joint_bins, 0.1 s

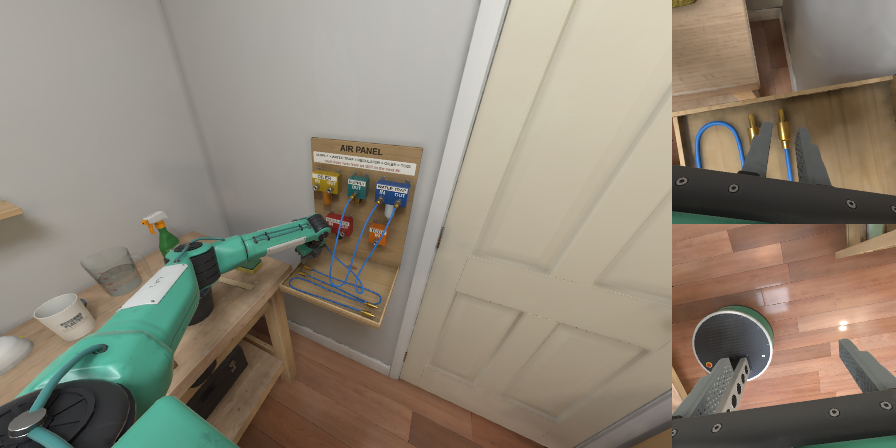R joints 6 137 -17 129 126 -58 18, 370 -443 306, 0 0 -100, 0 -100 0, 110. L joints 67 44 -75 71 51 -86 98, 724 455 65, 15 38 -91, 94 -33 1, 25. Torso joints 715. Base. Head 26 32. Camera 136 39 668, 77 37 -53, 43 -90 0

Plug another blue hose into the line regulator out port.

128 128 128 128 128 128 128 255 127 125 128 126 127 126 135 57 128 128 128 128 128 128
